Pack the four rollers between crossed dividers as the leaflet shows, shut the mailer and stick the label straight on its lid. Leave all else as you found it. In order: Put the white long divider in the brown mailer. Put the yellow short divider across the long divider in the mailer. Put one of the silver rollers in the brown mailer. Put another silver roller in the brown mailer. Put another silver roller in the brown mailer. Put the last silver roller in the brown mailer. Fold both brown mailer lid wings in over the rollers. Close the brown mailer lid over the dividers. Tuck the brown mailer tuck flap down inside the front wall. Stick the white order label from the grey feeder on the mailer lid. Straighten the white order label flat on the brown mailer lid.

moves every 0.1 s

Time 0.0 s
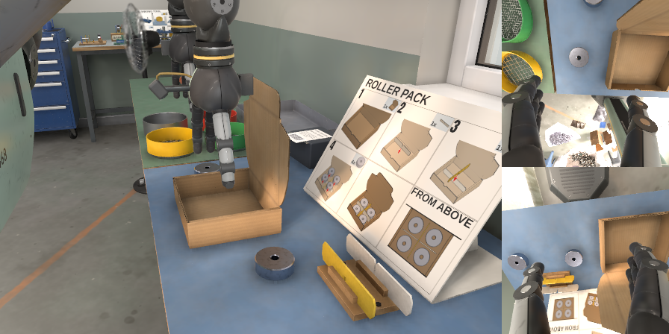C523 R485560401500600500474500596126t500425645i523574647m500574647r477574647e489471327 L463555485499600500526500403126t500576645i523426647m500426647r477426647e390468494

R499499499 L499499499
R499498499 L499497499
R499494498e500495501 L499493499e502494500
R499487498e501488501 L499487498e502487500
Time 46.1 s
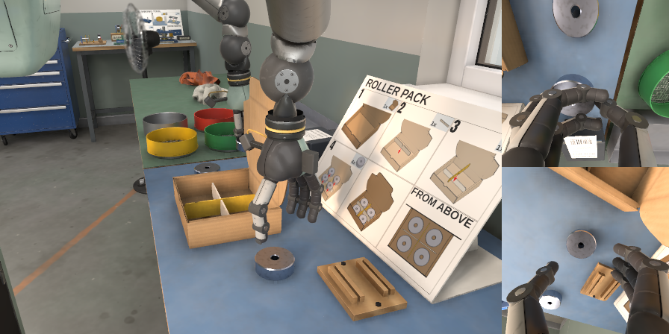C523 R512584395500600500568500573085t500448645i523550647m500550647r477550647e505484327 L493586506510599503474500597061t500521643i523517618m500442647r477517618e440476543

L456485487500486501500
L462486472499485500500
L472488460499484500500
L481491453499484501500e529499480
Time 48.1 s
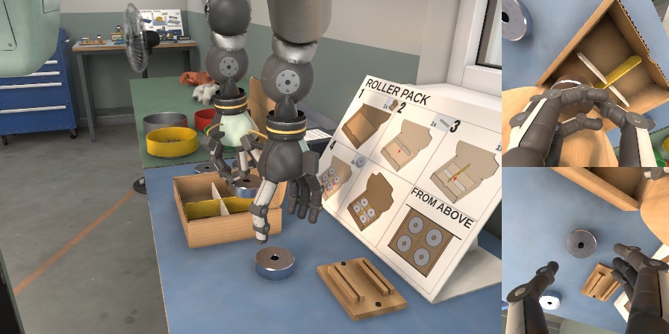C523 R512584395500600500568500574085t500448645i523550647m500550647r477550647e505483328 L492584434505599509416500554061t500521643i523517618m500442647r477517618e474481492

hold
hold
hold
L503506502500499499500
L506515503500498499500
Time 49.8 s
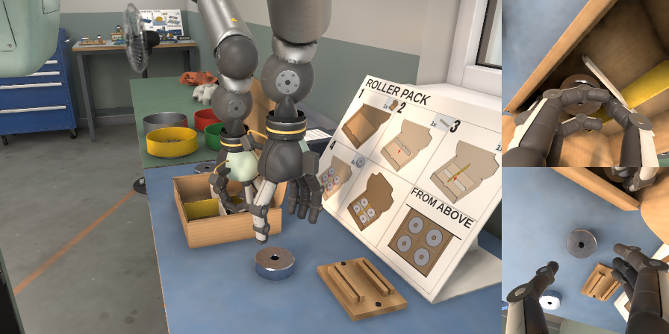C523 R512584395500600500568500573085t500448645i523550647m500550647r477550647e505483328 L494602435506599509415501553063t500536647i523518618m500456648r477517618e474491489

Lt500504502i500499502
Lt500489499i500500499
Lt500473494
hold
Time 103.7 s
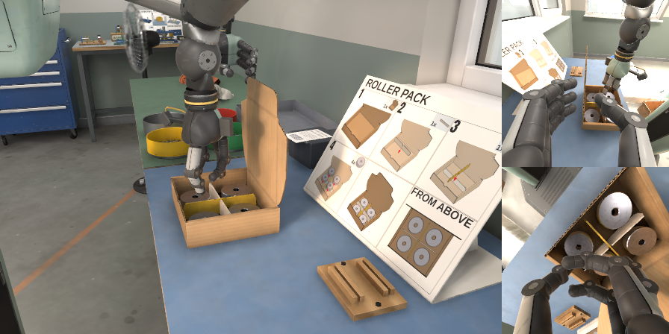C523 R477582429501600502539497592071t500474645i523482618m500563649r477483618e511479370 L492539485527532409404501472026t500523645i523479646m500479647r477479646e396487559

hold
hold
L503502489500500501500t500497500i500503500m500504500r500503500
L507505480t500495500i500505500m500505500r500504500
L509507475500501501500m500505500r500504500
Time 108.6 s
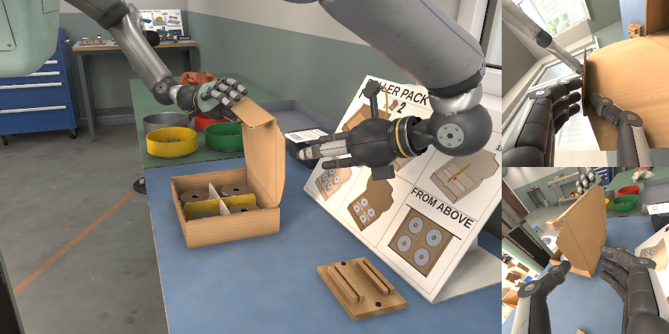C523 R528562416431538562571520567045t500468645i523530646m500530646r477530646e510489348 L492553465554485417545588513013t500516644i523486646m500485647r477485647e402510553

R495503507 Lt500509501i500493499m500493500r500493500
R494504511 Lt500514500i500489499m500490500r500490500
R494505512 Lt500517500i500487499m500489500r500489500
R494504511 L500500499500500501500t500514499i500488499m500491500r500491500
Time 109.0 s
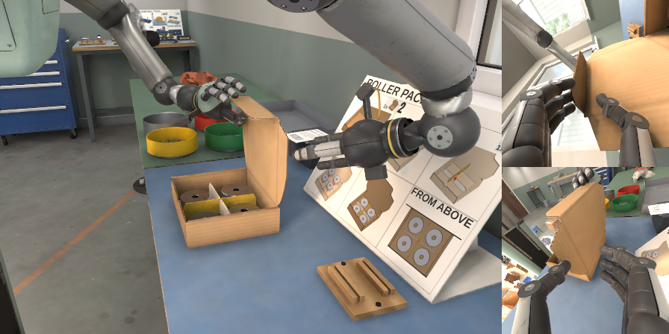C523 R526564420431538562571520567045t500468645i523530646m500530646r477530646e510491349 L492554465553485417545588513036t500528645i523475646m500475647r477476647e402510553

R495503508 L499499499t500507500i500493501m500495500
R492502503 L499499499500500501500i500499501m500497500
R486500497501500499500
R482499495501500498500 L499499499500500501500t500498500i500501500m500503499r500503499
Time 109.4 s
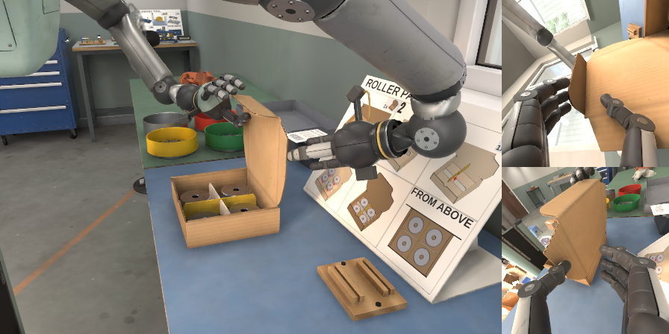C523 R523565422431538562571519567043t500469645i523530646m500530646r477530646e509493346 L492554465554485417543589513047t500533644i523469646m500468647r477471647e402509553

R480499496501500498500t500499500 Lt500494499i500502500m500506499r500505499
R478500499 L500498500500500500500t500491498i500503499m500508498r500507498
R479500504500500499500t500494501 L501498500499500500500t500493499i500502500m500506499r500504499
R481500508t500492501 Li500502500m500506500r500503500
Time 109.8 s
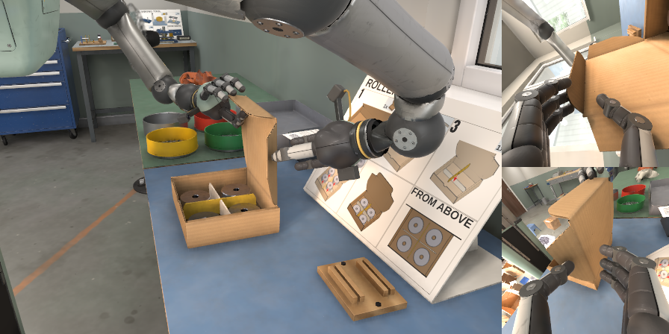C523 R515565422432539562572517567039t500474644i523530646m500530646r477530646e506495336 L492553465554486417542590512036t500525643i523471646m500471646r477477645e402509553

R484500511t500491502 L501499501500500500500t500500501
R486500513t500491502 L500499500500500501500t500502501m500504500
R490500514t500493501 Lt500503501i500501500r500500501
R493500513t500495501 L498499499499500505500t500503501r500499500
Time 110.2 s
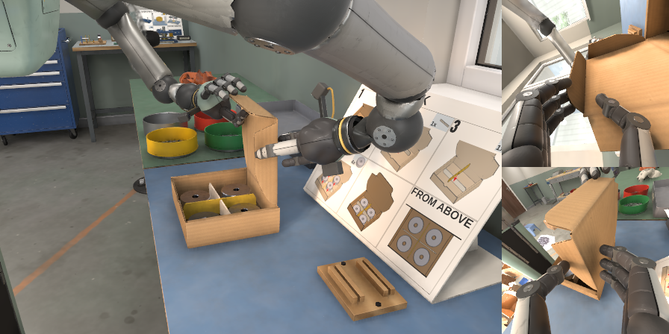C523 R510565427432540562572517568047t500466645i523530646m500530646r477530646e505498335 L492553465554486417541590512036t500525644i523471646m500472647r477478646e402509553

R495500511t500498500 L497497499497500512500r500499500
R496499508 L496494500494500520500t500503501m500500499r500495501
Rt500501500 L494492501491500529500t500505501i500499501m500498500r500493501
Rt500502500 L493489505489500537500
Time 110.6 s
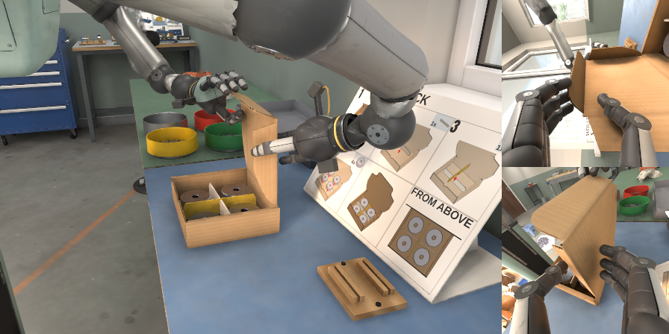C523 R509565430432540562572517568049t500463645i523530646m500530646r477530646e505499336 L491552465557496418512599503040t500529645i523471646m500472647r477474647e397504556

Rt500503500 L492487511488500541500t500503500m500498500e482472508
Rt500504500 L490486518488500540500m500499500
Rt500505500 L488486526489500535500
Rt500505500 L493493527492502528500
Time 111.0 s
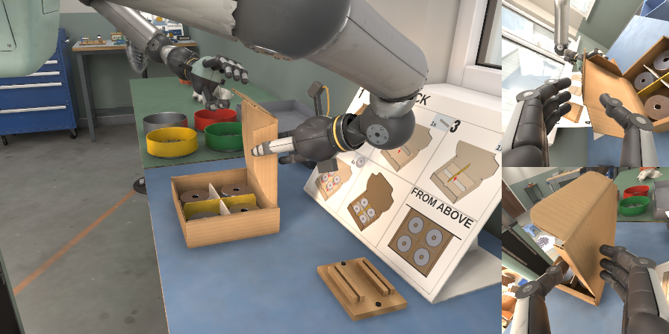C523 R509565430432539562572517568047t500465645i523530646m500530646r477530646e505499336 L486547473554515417455588487044t500531645i523470647m500470647r477471647e386492559

L504505522494506521500
Rt500504500 L516518518495509518500
L524527520496510522500
R500500501t500503500 L525530520497511525500
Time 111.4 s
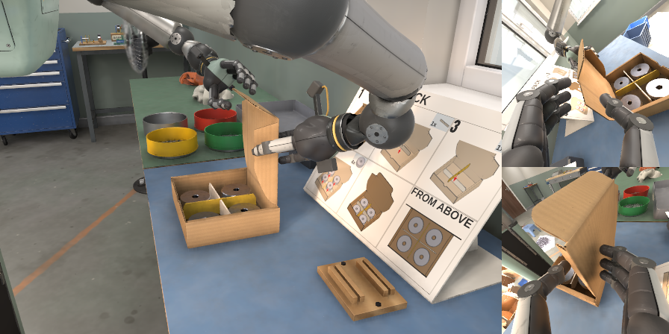C523 R509565430432539562572517568045t500468645i523530646m500530646r477530646e505499336 L492554483537524410427567488044t500532645i523470647m500470647r477470647e396493558

L523528515497511526500
L521526508499511527500e565504483
L519524502501511528500e568500476
L516521497503510527500e566498471
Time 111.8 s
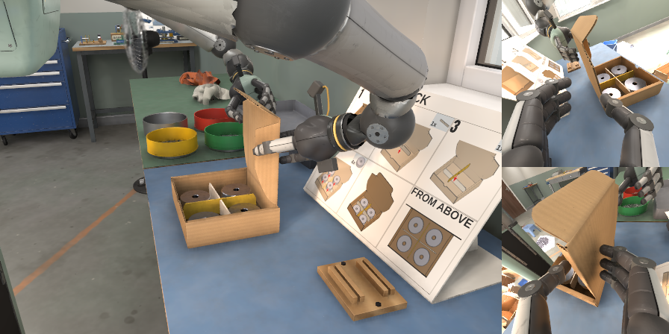C523 R509565430432539562572517568044t500469645i523530646m500530646r477530646e505499336 L501566488510531406405532500044t500532645i523470647m500470647r477470647e422496551

Rt500502499e501497503 L513519491504509527500
L511515486505508525500
L507512484505507521500
L504509485505506516500
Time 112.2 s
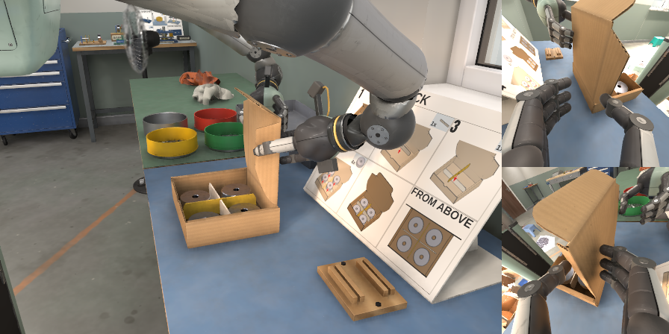C523 R509565430432539562572517568044t500469645i523530646m500530646r477530646e505498336 L506573483486536408401494513044t500532645i523470647m500470647r477470647e446495536

L501505488504505512500
L495502491503503505500
Rt500501500 L485500492503501498500
L479498493502500495500
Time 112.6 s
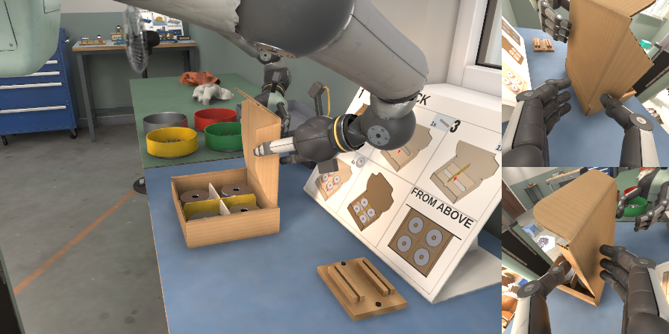C523 R509566430432539562572517568044t500468645i523530646m500530646r477530646e505499336 L504575479478540411403484517043t500530645i523470647m500470647r477470647e450494533

R497499501501500499500 L479498491501500495500
R497498501501500498500 L482500488501500496500t500505501
R498498500501501497500 L486500485501500497500t500507502
R498498498501501497500t500505499 L489501483500500497500t500509503
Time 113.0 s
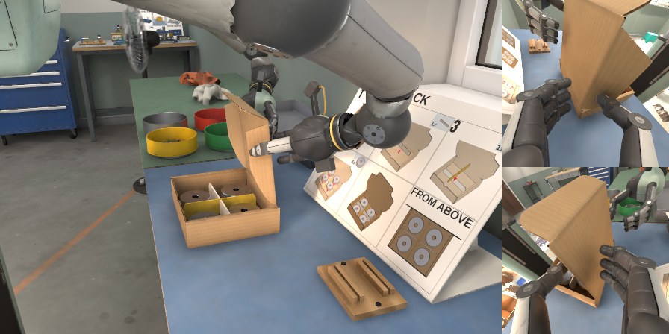C523 R508566430433541563572514568047t500466645i523530646m500530646r477530646e505499334 L498575476481543412402490516038t500526643i523470647m500470647r477470647e443493540

R496499497501500496500 L492501482500500498500t500510503
R495499498502500496500t500506499 L494500483501500498500t500510502
R495499497502500496500 L497499486t500508501
R494500496501500496500 L499500488500499497500
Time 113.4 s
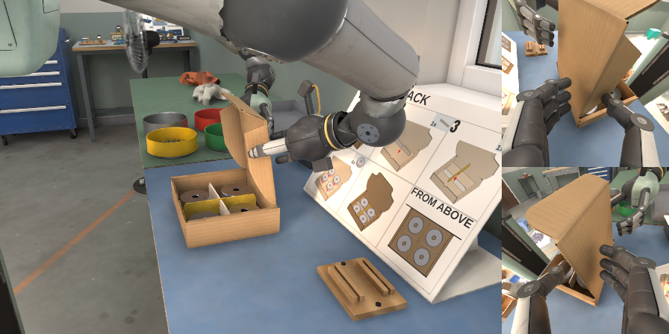C523 R507565429436543563573509568044t500469645i523530646m500530646r477530646e503499330 L496575470482544412402493517047t500535646i523470647m500470647r477470647e441494541

R495500496501500495500t500503500 L499500490500499497500
R496500497 L499500493t500501500
L499499495500500499500t500499500
Rt500501500 Lt500498500
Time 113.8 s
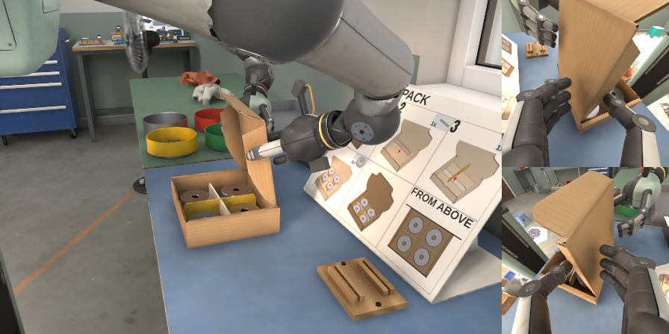C523 R506566428437545564573505568042t500471645i523530646m500530646r477530646e502499327 L495575467483545412401495517049t500537645i523470647m500470647r477470647e440495541

Lt500497500
R498499500t500499500 Lt500496500
Lt500495500
hold
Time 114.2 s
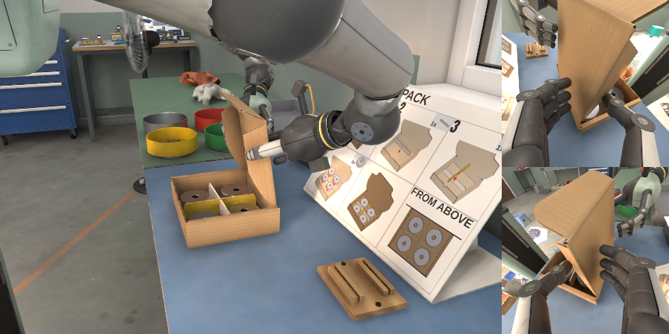C523 R505566428437545564573505568042t500470645i523530646m500530646r477530646e502499327 L495575467483545412402495517047t500535645i523470647m500470647r477470647e440495541

Rt500499500 Lt500495500
hold
Rt500499501 Lt500496499
Rt500499501 Lt500496499
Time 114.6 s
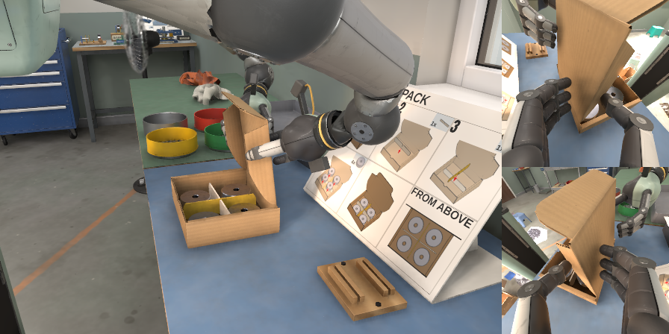C523 R505566428437545564573505568044t500469645i523530646m500530646r477530646e502499327 L495575467483545412402495517045t500532645i523470647m500470647r477470647e440495541

R498500499501500498500t500499501 L499500498500500498500
R494501498501499496500 L496500497501500496500
R490502497501496493500 L492500495503502493500
R484504497501492490500 L487499492505507490500
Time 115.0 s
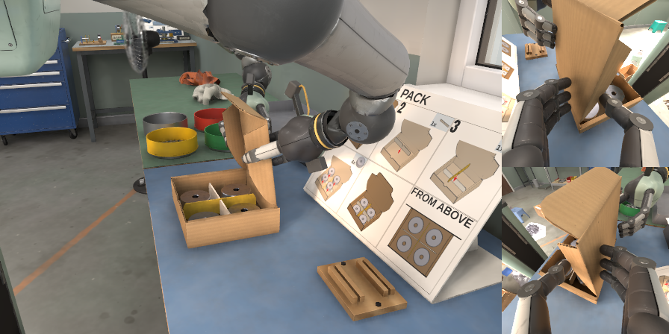C523 R504567427438548562571500570045t500468645i523530646m500530646r477530646e501498325 L494575467484548414402500518043t500530645i523470647m500470647r477470647e438494543

R480506498500489487500 L484500489507511489500
R478510498499487485500 L482502487509513488500e509481497
R477513497499487483500t500500499 L480504487511513486500t500499500
R476515496501491480500t500501499i500498500e498493492 L477505488511509482500t500499500
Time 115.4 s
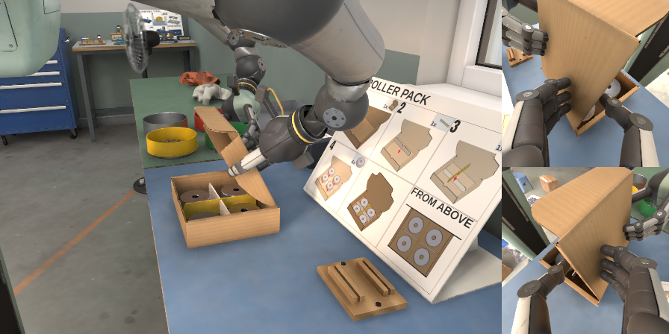C523 R495571426441562552556486582046t500467646i523531646m500530646r477530646e502495326 L486577463480562424408514536043t500531645i523469647m500470647r477470647e440486543

R477515495504496478500t500502499 L475506490509504479500t500499500i500501499
R479516494505499477500t500503499i500500501r500499500 L475507492507502478500t500499500
R483515494506500479500t500507499i500499500m500497500r500497500 L478508494507501479500i500502499r500501499
R487515494506499481500 L481510495506500480500t500499500m500502500r500502499
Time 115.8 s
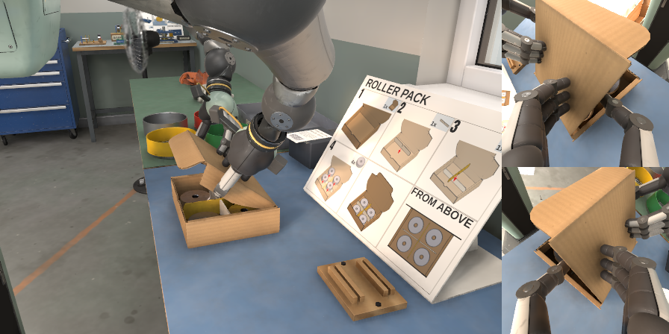C523 R488579423462574555545463581046t500467645i523531647m500531646r477531647e497495315 L478581460499574433418537543045t500531645i523469646m500469647r477468647e429485550

R490514494505500483500i500497499r500496499 L484510497505500483500i500502500e480504509
R494511495504500488500m500496499r500495499 L488508499504500488500
R497506495502500493500 L492504499502500493500i500503500m500503500r500503500
R498503497t500504499i500497500 L495502499m500503500
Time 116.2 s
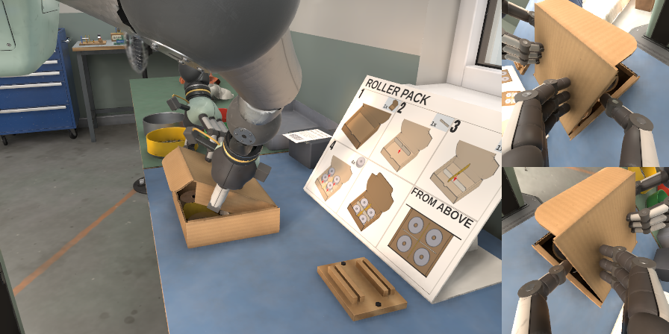C523 R486583422476577559536450579042t500470645i523529646m500529646r477530646e493497310 L473584460513577437426550545045t500532645i523470647m500469647r477469646e422487553

R499501499t500503499i500499500m500498500r500497500 L498500499500500499500m500503499
Rt500501500
Ri500501500m500499500r500498500 Lt500499499
R498497498r500499500 Lt500501499i500499499m500499499r500500499
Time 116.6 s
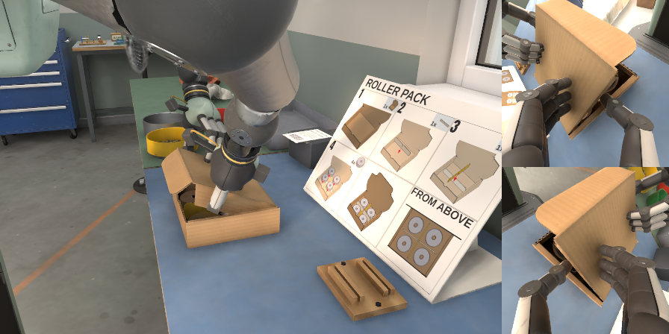C523 R486583421477577559536450579042t500470645i523529646m500529646r477530647e492497309 L473584460514577437427550545044t500532645i523471647m500471646r477470647e421487553

R494489492500500500500t500501500i500499500m500499500 Lt500501499r500499499
R488478487499500500500t500500499i500499500m500501500r500501500 Li500498500
R478469486496502500500t500499500i500501500 Lt500501500m500499500r500499500
R469468493493503501500t500497500i500503500m500503500r500503500 Li500499501m500499501
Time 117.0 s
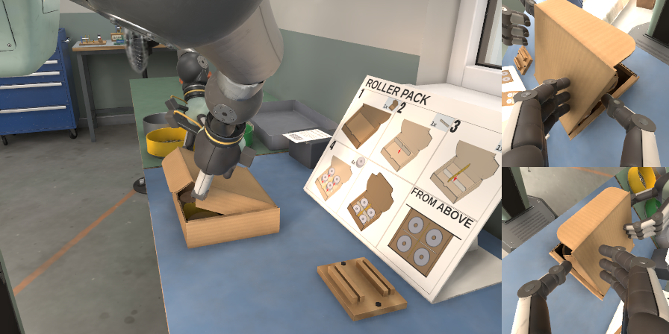C523 R479573416478579557537453580042t500470645i523529646m500529646r477530647e489493304 L473584460514577437427550545047t500534644i523469646m500469646r477469646e421487553

R465474509491504501500t500497500r500502500 Lm500499501
R467482524490504501500t500497500e533493542
R475494534492503500500
R484502536495502500500m500501500
